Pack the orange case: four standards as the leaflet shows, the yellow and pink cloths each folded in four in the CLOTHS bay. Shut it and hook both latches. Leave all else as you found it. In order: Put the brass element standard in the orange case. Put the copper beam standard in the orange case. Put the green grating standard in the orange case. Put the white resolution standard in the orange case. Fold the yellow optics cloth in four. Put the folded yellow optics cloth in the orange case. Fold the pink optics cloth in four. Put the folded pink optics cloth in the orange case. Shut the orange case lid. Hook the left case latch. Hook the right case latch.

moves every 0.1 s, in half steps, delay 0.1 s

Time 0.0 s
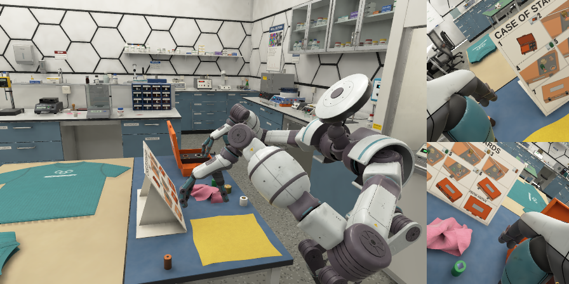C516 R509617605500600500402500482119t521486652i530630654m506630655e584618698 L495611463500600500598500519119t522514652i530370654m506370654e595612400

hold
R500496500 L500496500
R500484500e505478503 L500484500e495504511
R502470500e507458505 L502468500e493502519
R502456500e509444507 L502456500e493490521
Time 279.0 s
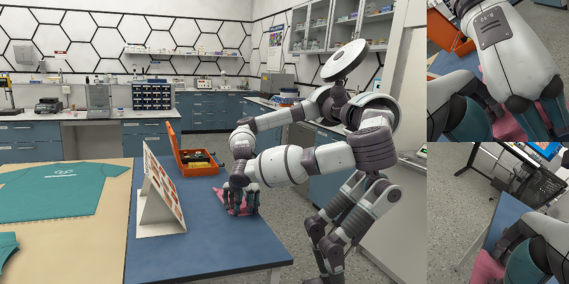C516 R545654529499600500514500401029t521533653i533584654m509581655e554593666 L525654522503600501537499407033t522471654i533417654m509419654e617555443

R499504508t500502501i500496500m500495500 L497502508t500494499i500504500m500505500
R499504506t500503500i500496500m500495500 L497502508t500495500i500504500m500505500
R497504507t500502500i500496500m500495500 L497502507i500503500m500504500
R497504508t500503500i500496500m500495500 L497504505t500496500i500503500m500504500
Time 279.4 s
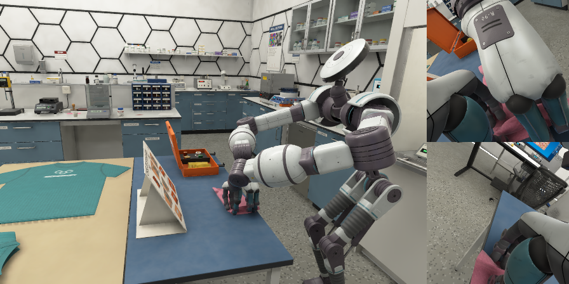C516 R545654530499600500514500401018t521539653i533579654m509575655e555593667 L525654524503600501537500407022t522467653i533422654m509425654e616555444

R497502508i500496500m500495500 L497504507t500495500i500503500m500505500
R499504508t500502501i500495500m500495500 L497504508t499493499i500503500
R497504507t500503501i500495500m500495500 L497502508i500503500m500505500
R497504507t500503500i500495500m500494499 L497504507t500493499i500504500m500505500
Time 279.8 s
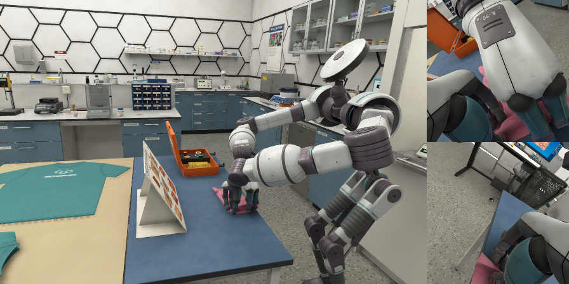C516 R545654532499600500514500401010t521542653i533574655m509571655e555593668 L524654525503600501537499407016t521464654i533425654m509430654e616555444

R497504508t500504500i500495500m500494500 L497502507t500495500m500505500
R499504508t499504500i500495500m500495500 L497502505t500496500i500503500m500505500
R499504506i500493499m500495499 L497504505t500495500i500504500m500505500
Rt500505500i500493500m500499499 Lt500494500m500504500
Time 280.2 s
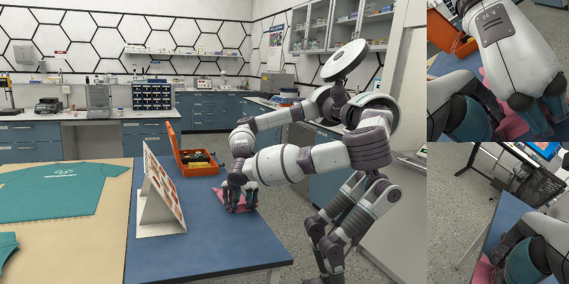C516 R545653533499600499514500401001t521546654i534568655m509566655e555593670 L524654526503600501537500407006t522460654i533430654m509437655e615555445

Rt500506500i500494500 L498502502t500493500i500504501m500503500
R500504502t500507499i500493499 Lt500491499i500504500
Ri499494498m500497499 Lt500491499i500505500
Rt501513496i498491497m499492497 Lt500494498i500505499
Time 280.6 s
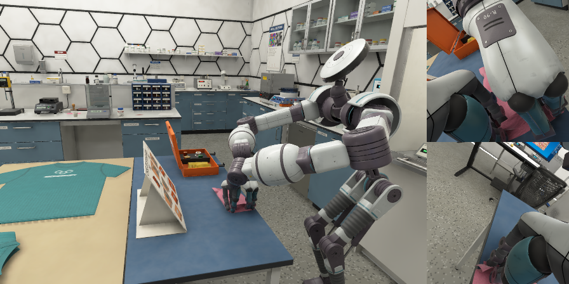C516 R545653533500600500514500401000t521547654i535565656m509566655e555593670 L524654526503600501537499407001t522458655i534433655m509438655e614555445

Rt502519493i496489496m499489496 Lt500487496i499505498m499504497
Rt503522492i496488495m499489495 Lt501480494i498508497m499508496
Lt502475492i497509496m498510495
Ri497489496
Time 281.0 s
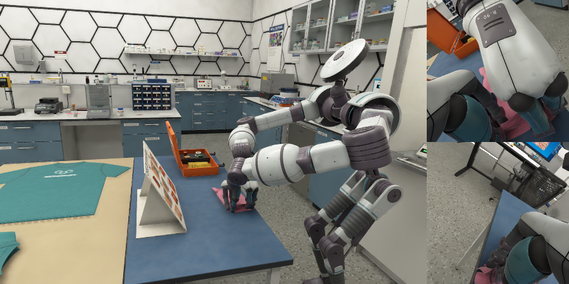C516 R545653533499600500514500401000t520548654i534563655m510565655e555593670 L524654526503600501537499407000t522457654i534436655m509438655e614555445

R500502500
hold
R500504500
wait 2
R500496502 L498496500
R499484504 L498484502500498502500
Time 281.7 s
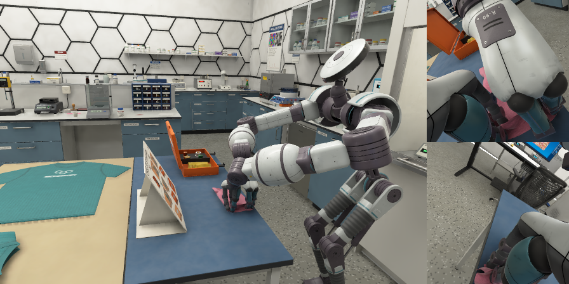C516 R545653533499600500514500401000t520548654i534562655m510565655e555593670 L524654526503600501537500407000t522455654i533435655m508439655e614555445

R495464507 L499464506t501479493m500508496
R495444511 L500442512499500504500e509470495
R495440511 L502438514e506468497
R495450509 L502450512501500504500e506474497
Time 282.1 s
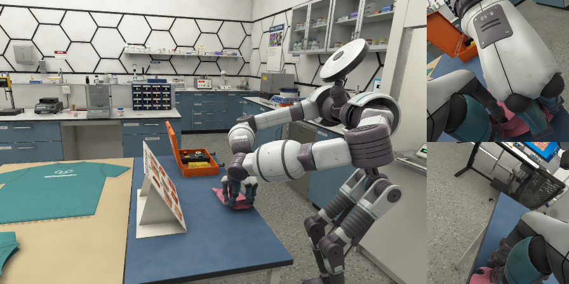C516 R544645535499600500514500401000t520548654i534562655m510564655e554587672 L523645528501600500537500407000t522451653i533435655m508444652e616550444

R497474507 L501474506500500502500e506490497
L498488502e500498500
R500498498 Le496498503
hold
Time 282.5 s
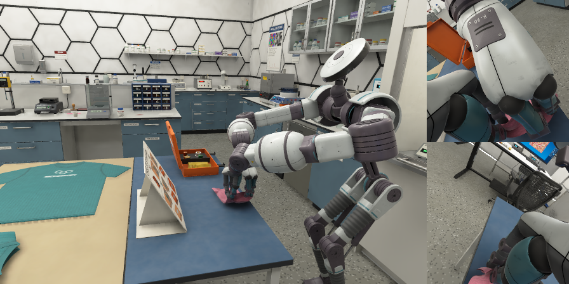C516 R543640536500600500514500401000t520548654i534562655m510564655e553586673 L523640529500600500537500407000t522451653i534435655m508444652e617548443

hold
hold
hold
hold
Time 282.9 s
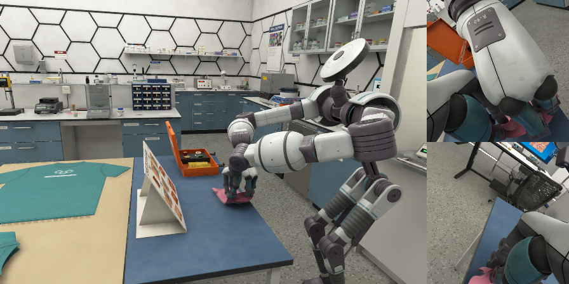C516 R543640536500600500514500401000t520548654i534562655m510564655e553586673 L523640529500600500537500407000t522451653i534435655m508444652e617548443

R497484507 L497484507
R496466513 L496466513
R493442521500502500500 L495442521500502500500
R493432525e495460523 L494432527e491470507
R493436523e495460523 L493436525500502500500e491470509
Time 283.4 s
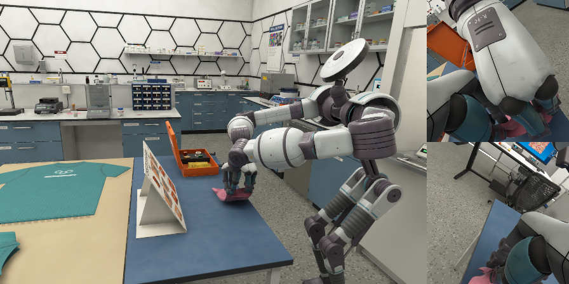C516 R542632539499600500513500401000t520548654i534562655m510564655e553581676 L522632532500600501537501407000t522451653i534435655m508444652e616544444

R496454517500502500500 L495452519500502500500e495478505
R497478508 L499478508
hold
hold
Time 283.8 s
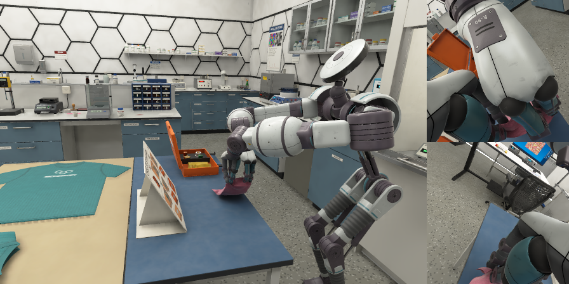C516 R541624542499600500512500401000t520548654i534562655m510564655e552578678 L521624536500600500536500407000t522451653i534435655m508444652e615542445

hold
hold
R500500502
hold
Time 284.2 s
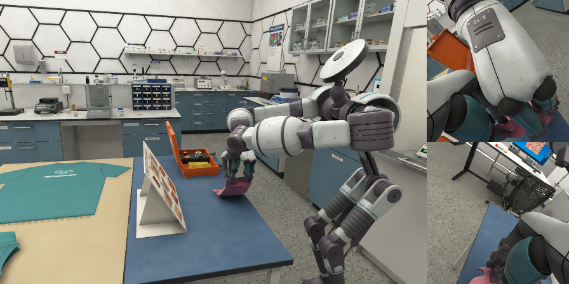C516 R541624542499600500512500401000t520548654i534562655m510564655e552577678 L521624535500600501536501407000t522451653i534435655m508444652e615542445

R500500502
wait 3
R497480508 L497478508500502500500
R496456517500502500500 L494456517
R493430525500504500500e501458522 L492430529500504500500e488468512
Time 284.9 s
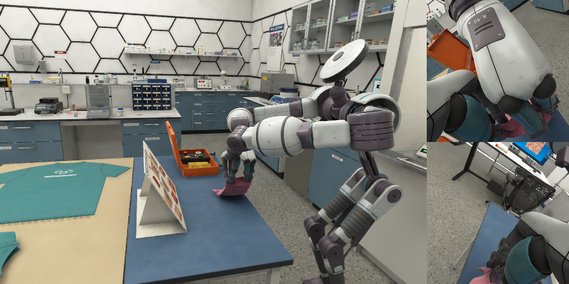C516 R541623542500600500512500401000t520548654i534562655m510564655e552577679 L521623536500600501535501406000t522451653i534435655m508444652e615541445

R492418531e501452524 L491418538e482460517
R487404538500504500500e502446528 L488406542500504500500e479456521
R486408544500504498500e503454534 L486408544500504500500e473460524
R477410554500504498500e508454539 L478412556500504500500e465460537
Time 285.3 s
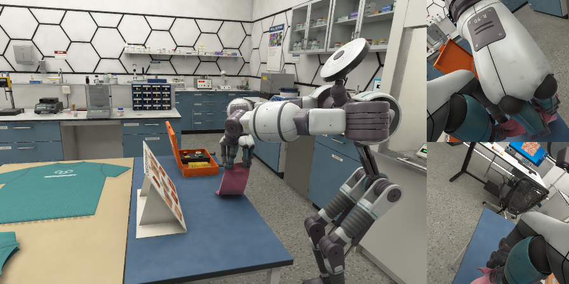C516 R539604550499600500509500400000t520548654i534562655m510564655e552565686 L519604544500600501533501406000t522451653i534435655m508444652e610532449

R469422565 L469422567e454462545
R458438577502502500500 L459438581500502500500e441468557
R450460586502502500500 L454460589e435474566
R444478589 L446480592e430478575
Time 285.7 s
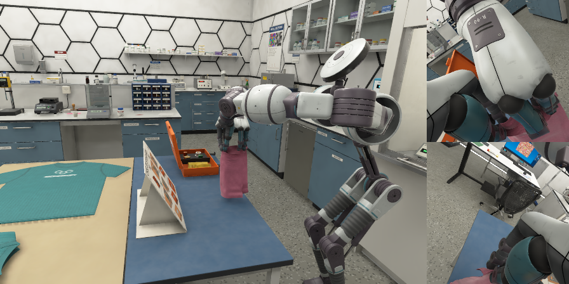C516 R532589563500600500507500400000t520548654i534562655m510564655e555559696 L512589558500600501531501405000t522451653i534435655m508444652e599525460

R442494591 L443492595500500500500e432486576
R442500589 L443500595e433494580
R444502589 L445504595e437498582
R444504589 L444506593e439500585
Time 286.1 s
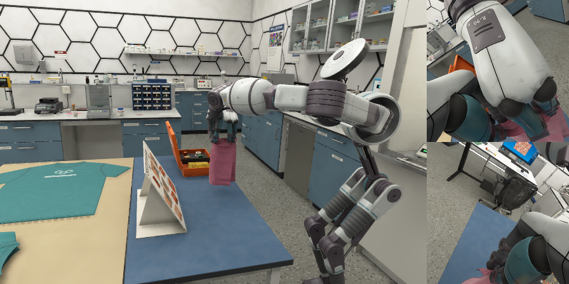C516 R520588581500600500507500400000t520548654i534562655m510564655e560561707 L500588577501600500531500405000t522451653i534435655m508444652e584523477

R444502589 L444502591e445502585
R449504582500498500500 L448504586e449506584
R454502573 L452504577500498502500e458504577
R463502556 L462504560
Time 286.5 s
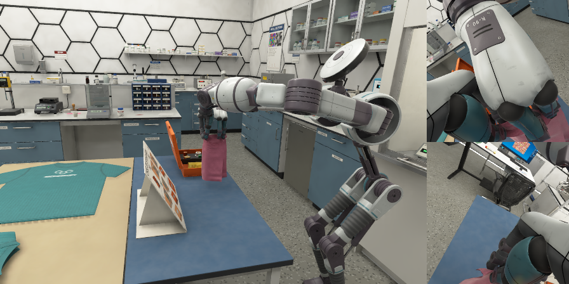C516 R509588598500600499508499400000t520548654i534562655m510564655e564561714 L488588595501600500531500405000t522451653i534434655m508444652e573524494

R473500540 L474502542
R489500520 L487500522
hold
hold
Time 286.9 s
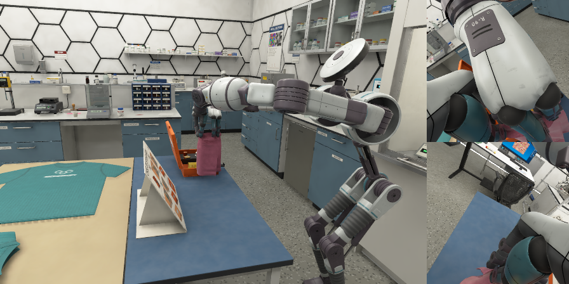C516 R504589606500600499508499400000t520548654i534562655m510564655e565562716 L483589602500600500532500405000t522451653i534434655m508444652e570525500

R500498498
hold
hold
hold
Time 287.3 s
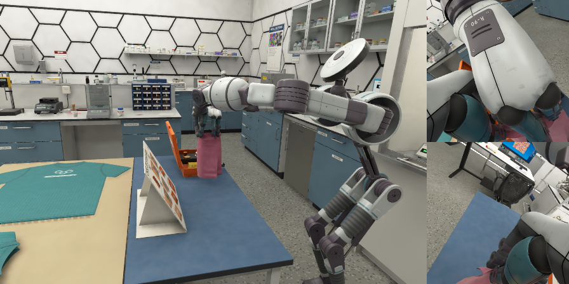C516 R504588605500600500508500400000t520548654i534562655m510564655e565562716 L483589602500600501532501405000t522451653i534434655m508444652e570525500

hold
hold
hold
hold
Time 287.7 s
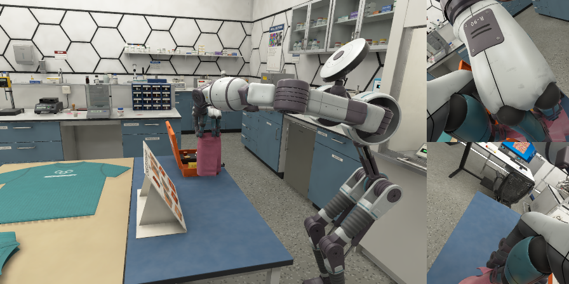C516 R504588606500600500508500400000t520548654i534562655m510564655e565562716 L483589602500600500532501405000t522451653i534434655m508444652e570525500

hold
hold
hold
hold
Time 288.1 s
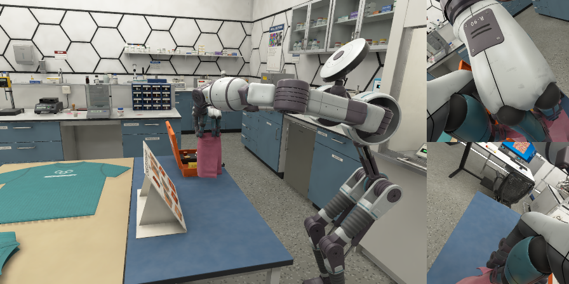C516 R504588606500600500508500400000t520548654i534562655m510564655e565561716 L483589602500600500532501405000t522451653i534434655m508444652e570525500

hold
hold
hold
hold
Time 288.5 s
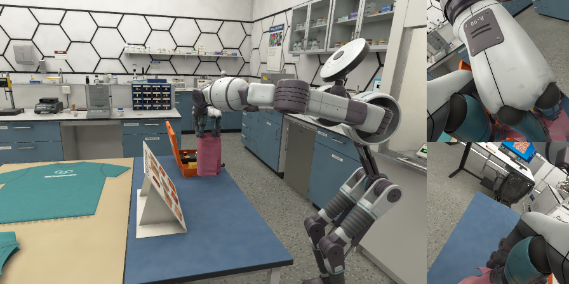C516 R504588606500600500508500400000t520548654i534562655m510564655e565561716 L483589602500600500532501405000t522451653i534434655m508444652e570525500

hold
hold
hold
hold
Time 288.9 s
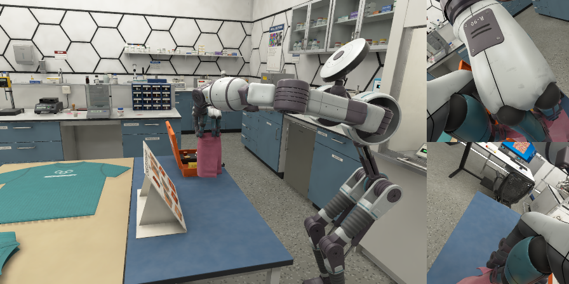C516 R504588606500600500508500400000t520548654i534562655m510564655e565562716 L483589602500600500532501405000t522451653i534434655m508444652e570525500

hold
hold
hold
hold
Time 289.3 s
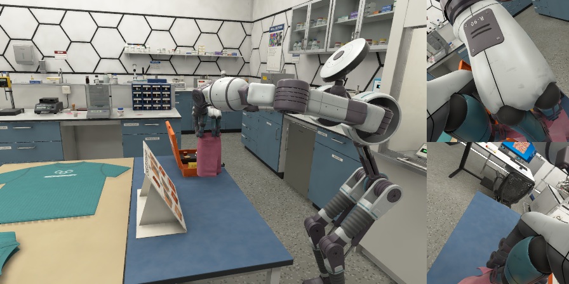C516 R504588606500600500508500400000t520548654i534562655m510564655e565562716 L483589602500600500532501405000t522451653i534434655m508444652e570525500

hold
hold
hold
hold
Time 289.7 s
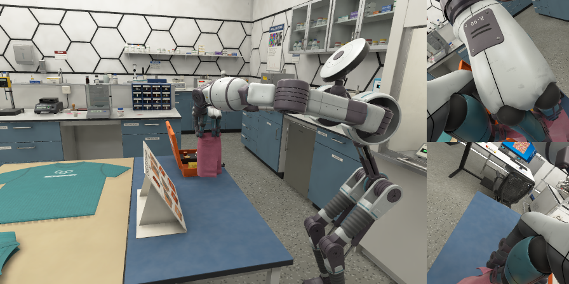C516 R504588606500600500508500400000t520548654i534562655m510564655e565562716 L483589602500600500532501405000t522451653i534434655m508444652e570525500

hold
hold
hold
R492506517 L492504517
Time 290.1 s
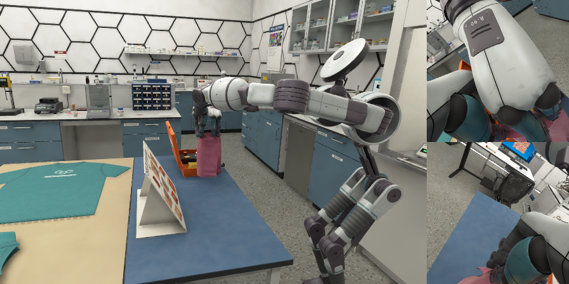C516 R504588606500600500508500400000t520548654i534562655m510564655e565562716 L483589602500600500532501405000t522451653i534434655m508444652e570525500

R485512536 L483510537
R474520560 L474518560e474508562
R468526575 L468522575e471512577
R467532581500502500500 L469526581500502500500e473520581
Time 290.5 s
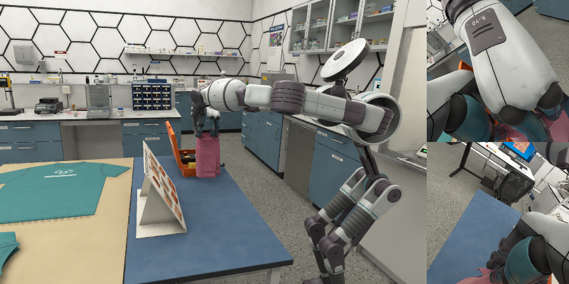C516 R501590612500600500508500400000t520548654i534562655m510564655e567563718 L481591608500600501532501405000t522451653i534434655m508444652e567527506

R471540579 L473536579e475530578
R476546572e522514527 L476542572e478530574
R481550567 L480548570e482534571
R483556565 L483556567e486534569
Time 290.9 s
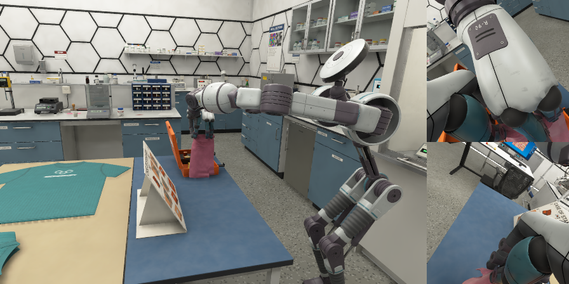C516 R494599629500600499507499400000t520548654i534562655m510564655e573566726 L474599626501600501531500405000t522451653i534434655m508444652e561534527

R485560567 L485560567
R484560569 L486560569
R482550571 L484552573
R482544575 L483544577
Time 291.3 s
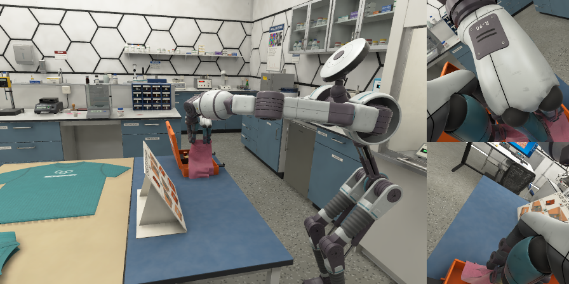C516 R491610641500600499507499400000t520548654i534562655m510564655e576570729 L471609638501600500531500405000t522451653i534434655m508444652e558540538

R483534579e517504518 L483536579e499560591
R483530581e514500516 L482528583e506568600
R481528581e514502514 L481530581e514564613
R482526575e509504509 L482526575
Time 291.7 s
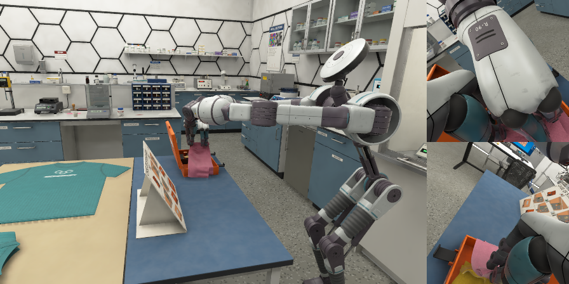C516 R487618659500600499507499400000t520548654i534562655m510564655e581572733 L466617656501600501531501405000t522451653i534434655m508444652e559555564

R485522565 L485524567
R489516548 L487514548
R494512531 L492512531
R498504514 L496504515
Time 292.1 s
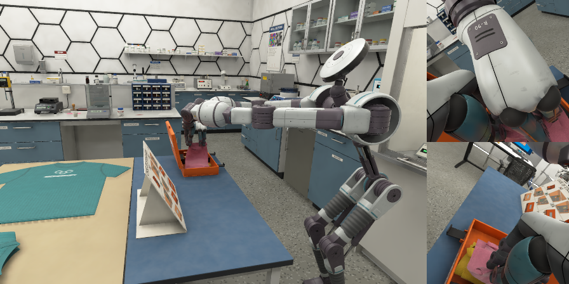C516 R484623671500600499507499400000t520548654i534562655m510564655e582573734 L463622668501600501531501405000t522451653i534434655m508444652e565560588

hold
hold
R500500498502500500500
hold
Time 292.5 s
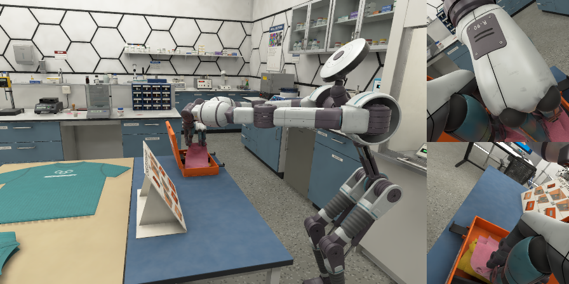C516 R484623672500600500507500400000t520548654i534562655m510564655e582573734 L463622669500600501531500405000t522451653i534434655m508444652e566560591

hold
R501508494500500502500 L501508492500500502500
R502518484499500504500 L501520482499500504500
R504530469499500504500 L503536465499500506500
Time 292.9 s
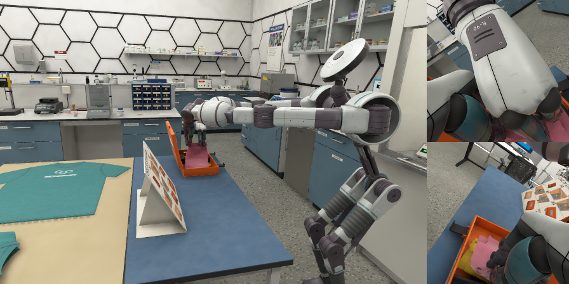C516 R484624672499600500507500400000t520548654i534562655m510564655e582574734 L463623669499600500531500405000t522451653i534434655m508444652e563560583

R504536459497500507500 L507544461499500506500
R508538454493500507500 L507544452495500505500
R509534450489500506500e506518501 L509538450490500501500
R511526446482498505500 L509528450486498500500e490506457
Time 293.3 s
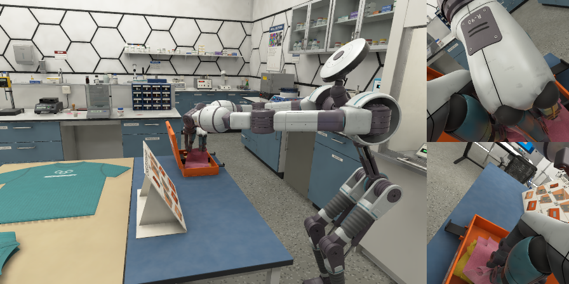C516 R485631663495600497507497400000t520548654i534562655m510564655e583578734 L464631660495600497531498405000t522451653i534434655m508444652e559563566

R510522444478498505500 L507522449482498499500e496502468
R510520442476498503500 L507520447480498499500e495506477
R508520442476498503500 L506518445477498497500e497502482
R508520440476498503500 L506518445477498495500
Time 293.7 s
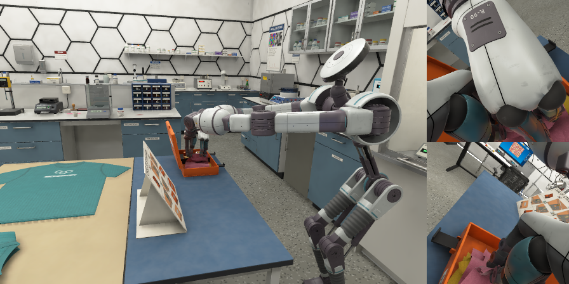C516 R487635653493599485508485401000t520548654i534562655m510564655e584582734 L466636650496599486532488406000t522451653i534434655m508444652e559563561

R508522440476498501500 L504518445477498495500
R508524444478498499500m498490495 L505522447479498495500e499510494
R505528453480498501500 L506528455481498495500e502516498
R503536477 L503534479487500496500
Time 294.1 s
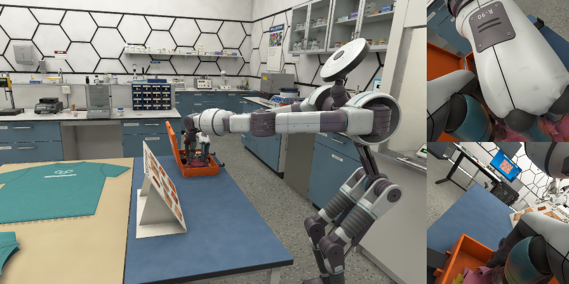C516 R489639640493595469510470405000t520548654i534562655m509564655e585590731 L467639638499596471533473409000t522451653i534434655m508444652e559564559

R497536507494500501500 L497532508
R495524523 L495524525498500500500
R495512523 L495512525
R496502513
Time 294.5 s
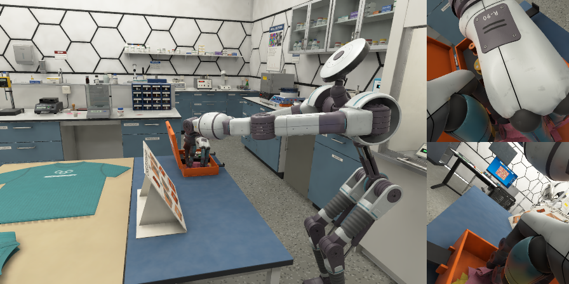C516 R488646639493593463510464407000t520548654i534562655m509564655e586595729 L467646638501594466532467411000t522451653i534434655m508444652e560568566

R501500504
L500498498
R500500500
L500500502
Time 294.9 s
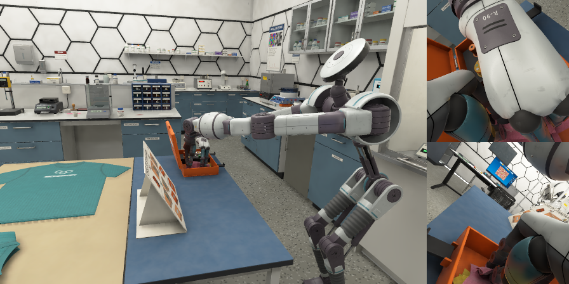C516 R488646640493593463510464407000t520548654i534562655m509564655e586595729 L467646639501594466533467411000t522451653i534434655m508444652e560568567

hold
L500502502
hold
L500500502
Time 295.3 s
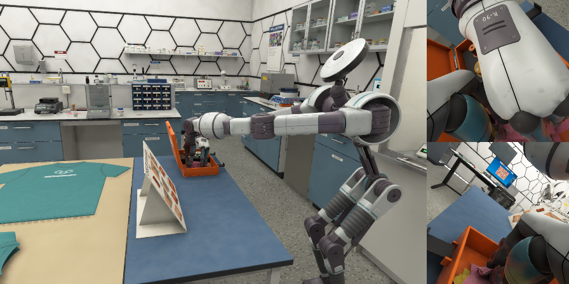C516 R488646640493593463510464407000t520548654i534562655m509564655e586595729 L467646639501594466533467411000t522451653i534434655m508444652e560568567

L498500502
hold
hold
hold
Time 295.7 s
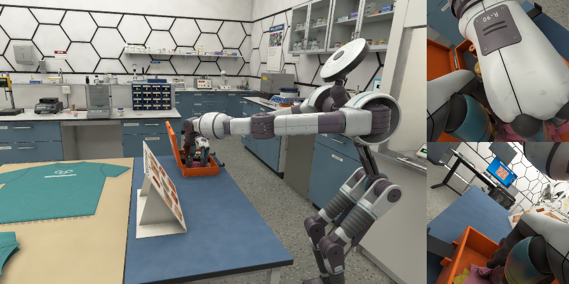C516 R488646640493593463510464407000t520548654i534562655m509564655e586595729 L467646640501594466533467411000t522451653i534434655m508444652e560568568

Rt503518493i498493497m499493496 Lt501485494i498508497m500501498
Rt502505497i500507501m500503498 Lt500498498i500498499m501490501
Rt502491499i500516501m501515500 Lt500512500i500484501m502475504
Rt502486499i501521500m501519500 Lt499517501i499487500m501479503
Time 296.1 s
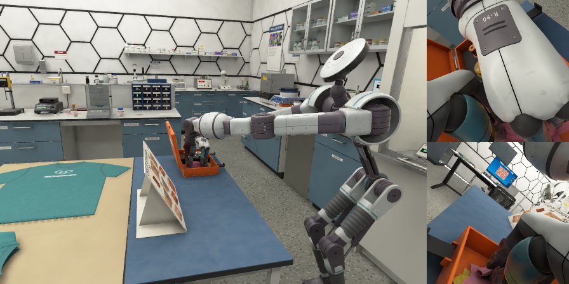C516 R488646640493593463510464407000t521548652i534567656m509569654e586595729 L467646639501594466533467411000t522452652i534430655m509434653e560568568

Rt501484501i500518499m500516501 Lt499517501i500486500m500483501
Ri500510499m500507501 Lt500508500i500494499
Rm500502500
Rt499499500 Li500499500
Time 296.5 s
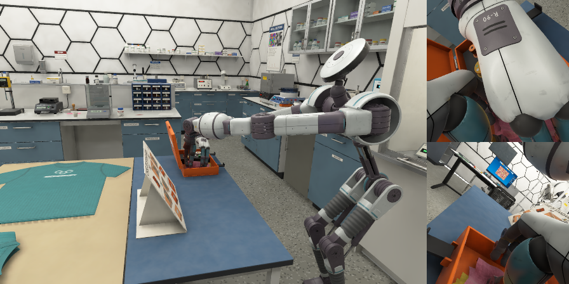C516 R488646640493593463510464407030t522533653i534584655m509584655e586595729 L467646639501594466533467411029t521467653i533417654m509417654e560568568

Rt499499500i500499500
hold
R499498504 L500498502
R498494512502500500500 L499496508
R497482519506500499500 L498486514504500501500
R495464523514502500500e496464515 L497474519508502503500
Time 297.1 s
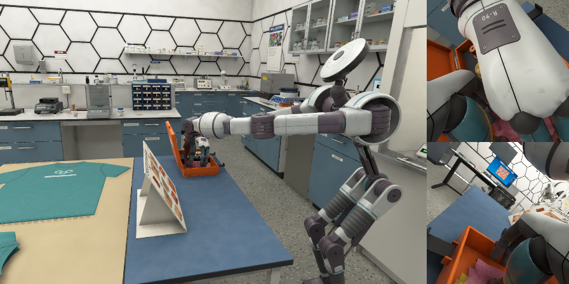C516 R488644642493593465510466407030t521532653i534583655m509584654e586594730 L467645641500594467533468411030t522468653i533417654m509417655e560568569

R501446518522504499500t500501500e490446518 L498462514515502504500
R510436511530504496500e490436518 L505452505521502503500
R521432507531508494500 L514448496525502503500
R528430514529518492500 L520448487528500500500
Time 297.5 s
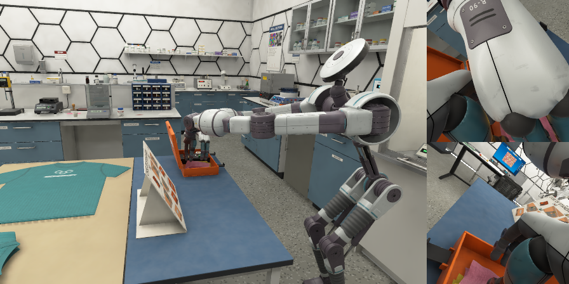C516 R489635646493598480508481402030t521533653i534583655m509584654e584586733 L467637644498597476532478408030t522468653i533417655m509417655e559566562

R533434522521530491500 L529454476524498499500e494494390
R534438527511536492500t500499500 L536460456518492499500e499486377
R530442528505538493500 L542470443512490498500
R526444527505538493500 L543478433508488497500
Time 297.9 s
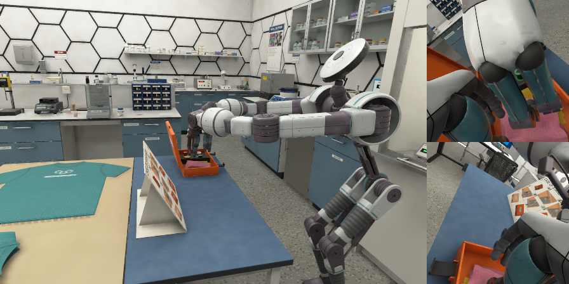C516 R496620652496600495483495402030t521533653i534583655m509584654e591573743 L474628637497600491536493407030t522468653i533417655m509417655e559563534

R518444524505538495500 L543484431506486497500
R510444525505538495500e528462526 L541484430504486497500e518482398
R500440526503538495500e519462520 L543486431504486497500e521480404
R488438526503538495500e508466511 L543482433504486497500e524480412
